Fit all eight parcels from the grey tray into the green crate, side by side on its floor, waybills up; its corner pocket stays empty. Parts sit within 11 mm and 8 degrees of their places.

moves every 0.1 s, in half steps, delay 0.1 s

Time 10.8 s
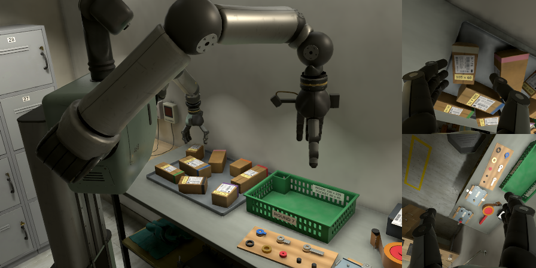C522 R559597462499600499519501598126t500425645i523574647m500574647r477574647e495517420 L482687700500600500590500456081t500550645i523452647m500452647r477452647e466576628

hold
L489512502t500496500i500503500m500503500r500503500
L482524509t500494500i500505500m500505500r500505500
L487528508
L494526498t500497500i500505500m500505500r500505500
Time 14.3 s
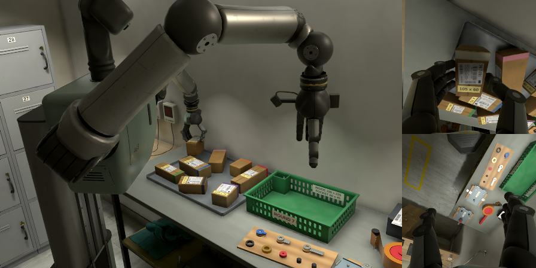C522 R559597462499600499519501598126t500425645i523574647m500574647r477574647e495517420 L480684701500600500590500456054t500539645i523467647m500467647r477467647e464574628

L507470487500502500500
L529472455
L559472417500506500500
L574474397500508500500
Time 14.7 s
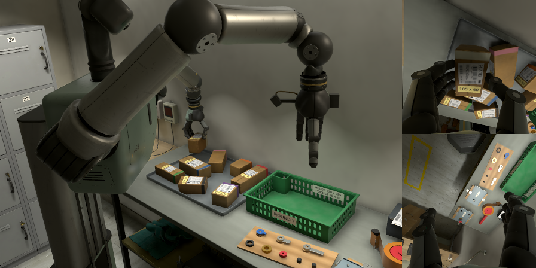C522 R559597462499600499518501598126t500425645i523574647m500574647r477574647e495517420 L485679694500600500589500455054t500539645i523467647m500467647r477467647e462568628

L578480394500508500500e489464496
L577486396498508499500e494484498
L576490397498508499500
L576490397500506500500
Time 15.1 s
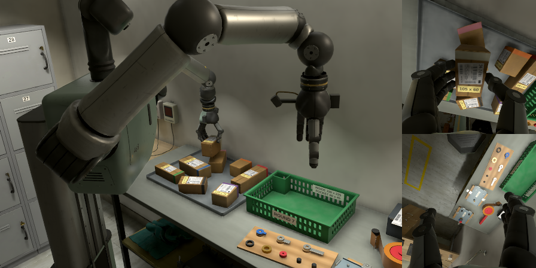C522 R559597461499600499519501598126t500425645i523574647m500574647r477574647e495517420 L502675672500600500586500449054t500539645i523467647m500467647r477467647e458557627

L574490397500506500500
L574490397498506499500e514524503
L578492394498508499500e522538504
L578492394498508499500e535546502
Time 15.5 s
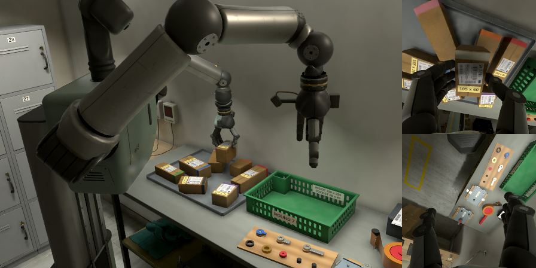C522 R559597462499600499519501598126t500425645i523574647m500574647r477574647e495517420 L519674650500600500584500445054t500539645i523467647m500467647r477467647e460558627

L574492397500506500500e538552501
L576492397500506500500e547560498
L575494395500508500500
L574494397498508499500
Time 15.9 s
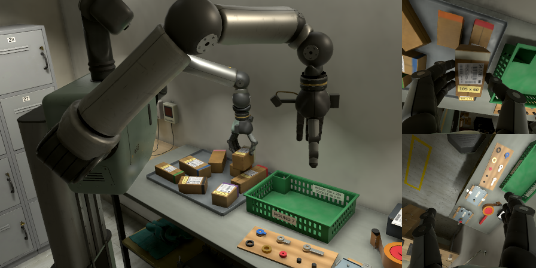C522 R559597462499600499519501598126t500425645i523574647m500574647r477574647e494517420 L536673627500600500580500440054t500539645i523467647m500467647r477467647e468569627

L574496399498506499500
L563494412500506500500
L551496427500506500500
L546496436500504500500e557526471
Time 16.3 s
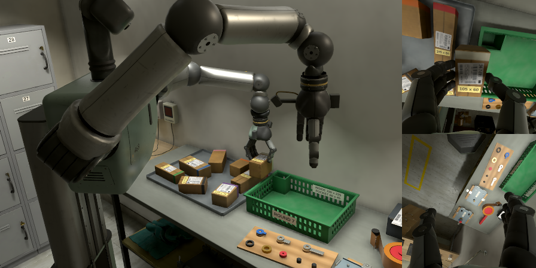C522 R560597462499600499519501598126t500425645i523574647m500574647r477574647e495517420 L552673607500600500577500436054t500539645i523467647m500467647r477467647e481583623

L547496434500504500500e562504469
L549492432501504498500e565498466
L536496445501504498500e550500471
L519498469e530504481
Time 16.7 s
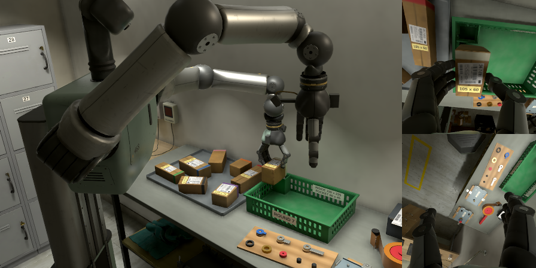C522 R559597462499600499519501598126t500425645i523574647m500574647r477574647e494517420 L563672593500600500575500434054t500539645i523467647m500467647r477467647e494586616

L507498487e517504489
Le508502494
hold
hold
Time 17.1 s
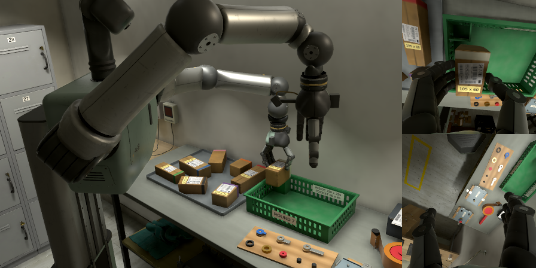C522 R559597462499600499519501598126t500425645i523574647m500574647r477574647e494516420 L565673591500600500575500434054t500539645i523467647m500467647r477467647e498586614

L497496497
hold
L496498499
L490502503503500499500
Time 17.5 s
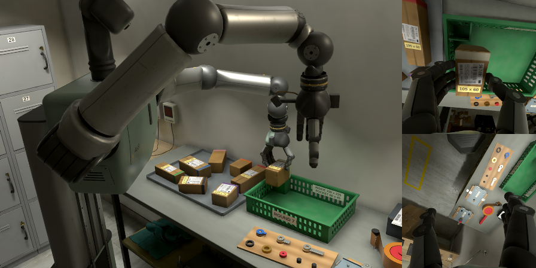C522 R559597461499600499519501598126t500425645i523574647m500574647r477574647e495516420 L565673591500600500575500434054t500539645i523467647m500467647r477467647e498586614

L488510504e502496501
L491524501503500499500e505498498
L496538499e509510493
L497552497e512518489
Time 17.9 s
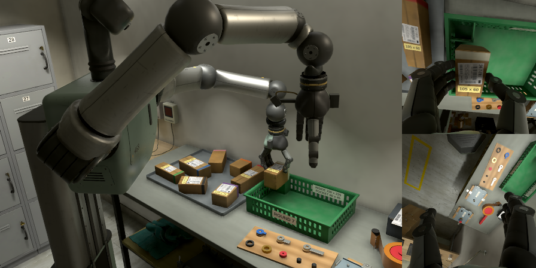C522 R559597462499600499519501598126t500425645i523574647m500574647r477574647e494517420 L563677592501600502575500434054t500539645i523467647m500467647r477467647e497585615

L499560497
L498560499
L496554499
L497540501
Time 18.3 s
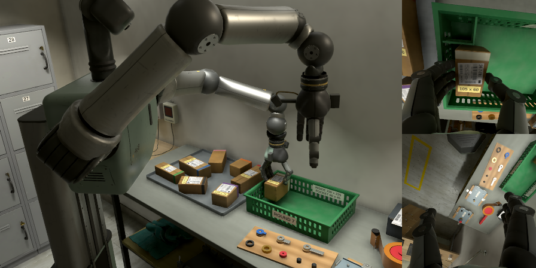C522 R560597462499600499519501598126t500425645i523574647m500574647r477574647e494517420 L563691592501600502575501433054t500539645i523467647m500467647r477467647e499590613

L501526503
L503512503
L503502503
hold
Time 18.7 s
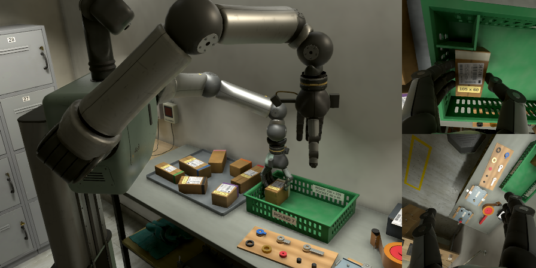C522 R559597462499600499519501598126t500425645i523574647m500574647r477574647e494516420 L564696593501600502575500433054t500539645i523467647m500467647r477467646e500593611

hold
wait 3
L496498501
hold
hold
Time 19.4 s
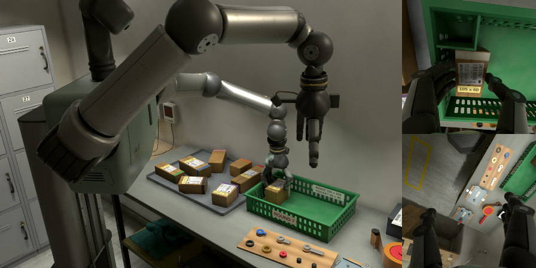C522 R559597462499600499519501598126t500425645i523574647m500574647r477574647e494517420 L564697593501600502575500434054t500539645i523467647m500467647r477467646e500593611

hold
L498500499t500495500i500503500m500503500r500503500
L499502497t500499500i500501500m500501500r500501500
Lt500501500i500499500m500499500r500499500
hold
L499498497504502508500t500501500i500499500m500498500r500499500
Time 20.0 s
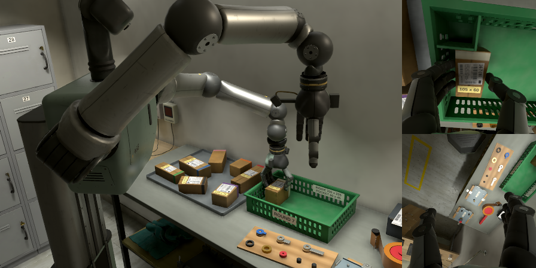C522 R559597461499600499519501598126t500425645i523574647m500574647r477574647e494517420 L564697593501600502575500434055t500540645i523467647m500467647r477467646e500593611

L499496497509502516500i500498500r500498500
L503494492517502523500t500504500i500495500m500496500r500495500
L500492494524502528500t500506500i500493500m500493500r500493500e585502422
L490488503523500525500t500504500m500494500e568490433
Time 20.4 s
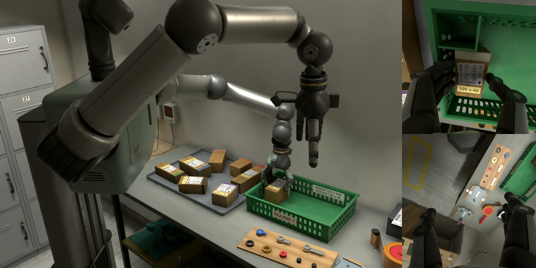C522 R559597462499600499519501598126t500425645i523574647m500574647r477574647e495517421 L564697593490599508573513433059t500541645i523465647m500465647r477465647e507595605

L480484516517500517500t500501500e536486464
L471490524510500508500t500498500e511486493
L471494524503500503500e497484508
L476496519e495488509
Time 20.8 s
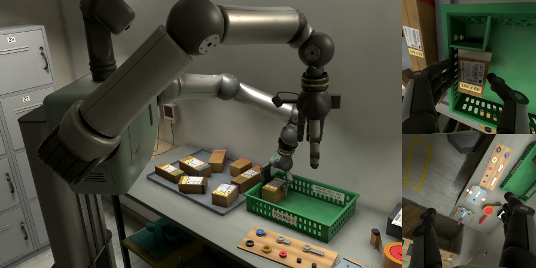C522 R560597461499600499519501598126t500425645i523574647m500574647r477574647e494516420 L561695596478595521570531436068t500545645i523460647m500459647r477459647e515592597

L487494508e499490504
L496482499499500497500e501484504
L503470492496500494500t500498500e496476511
L500472494491500488500e478470526
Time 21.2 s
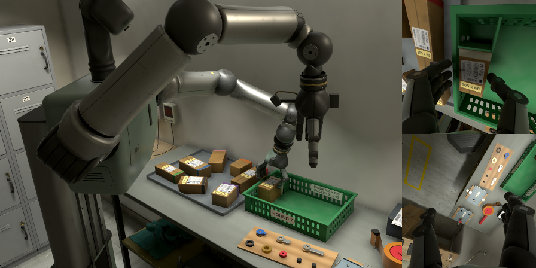C522 R559597462499600499518501598126t500425645i523574647m500574647r477574647e494517421 L559693599478595520570530436067t500544645i523459647m500459647r477459647e514588600

L496480499486500485500e466472537
L496488501489500490500
L496494499495500496500
hold
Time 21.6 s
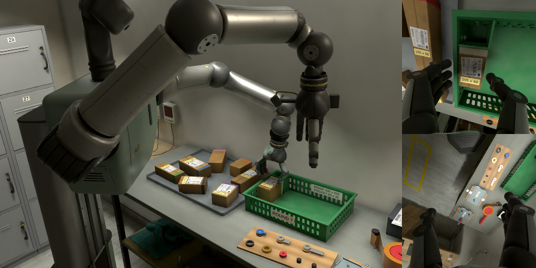C522 R559597462499600499518501598126t500425645i523574647m500574647r477574647e494517420 L559689598486598513573519434066t500543645i523459647m500459647r477459647e508582607

hold
L499498497
hold
L493492502501494498500t500503500i500496500m500496500r500496500
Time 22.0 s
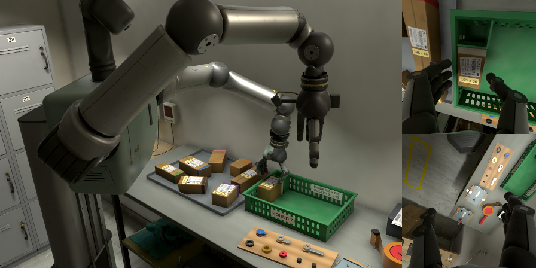C522 R560597461499600499519501598126t500425645i523574647m500574647r477574647e494517420 L559689598486598512573519434066t500543645i523459647m500459647r477459647e508582607

L492486506501484496500t500507500i500493500m500493500r500493500
L490482511504468495500t500507500i500493500m500493500r500493500
L486482514505450493500
L483486519505440491500
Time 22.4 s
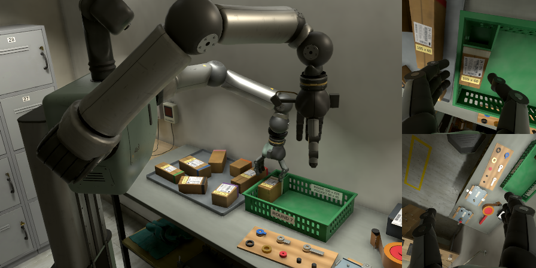C522 R559597462499600499519501598126t500425645i523574647m500574647r477574647e494517420 L558687599487598512581518444076t500547645i523454647m500454647r477454647e506582609

L482490521505438491500
L481492523505436491500
L482494521505436491500
L482496521503436491500
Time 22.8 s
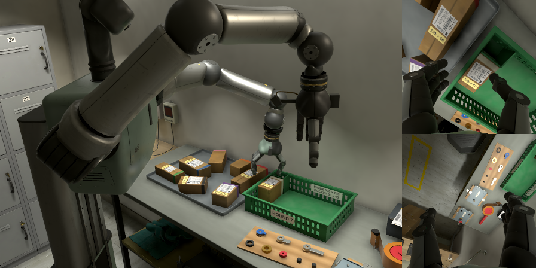C522 R559597462499600499519501598126t500425645i523574647m500574647r477574647e494517420 L555685604489599510598513487080t500550645i523452647m500452647r477452647e500581613

L482496521503436491500
L482498521503436492500
L483498519503436492500
L482498521503436492500
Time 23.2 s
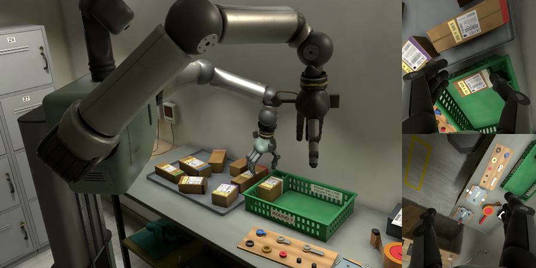C522 R559597462499600499519501598126t500425645i523574647m500574647r477574647e494517420 L552685609491599508593506535080t500550645i523452647m500452647r477452647e494581617

L484498522503436492500
L482500521502438494500
L483500519502436494500
L482502521502436494500
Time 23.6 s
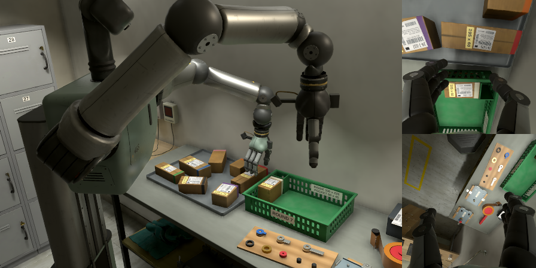C522 R559597462499600499519501598126t500425645i523574647m500574647r477574647e494517420 L548685614493600506567500575080t500550645i523452647m500452647r477452647e488581620

L482502521502436494500
L482502521500436494500
L482502521500434494500
L482504521500436494500
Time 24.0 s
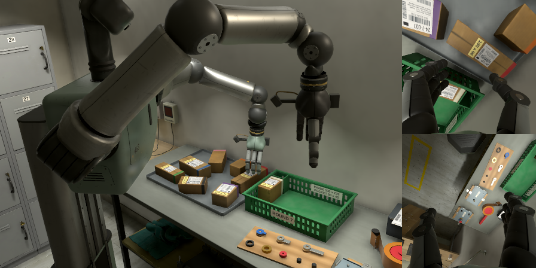C522 R559597462499600499519501598126t500425645i523574647m500574647r477574647e494517420 L545686619495600504524497597080t500550645i523452647m500452647r477452647e483580622

L482504521499436496500
L482506521499436496500
L482508521499436496500
L483510519498438495500
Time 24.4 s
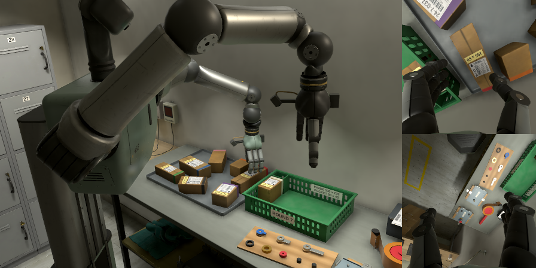C522 R559597462499600499519501598126t500425645i523574647m500574647r477574647e494517420 L542688624497600502475497597080t500550645i523452647m500452647r477452647e479579624

L483512519497440497500
L486516516499450497500
L490516509499468497500
L492512504500482500500
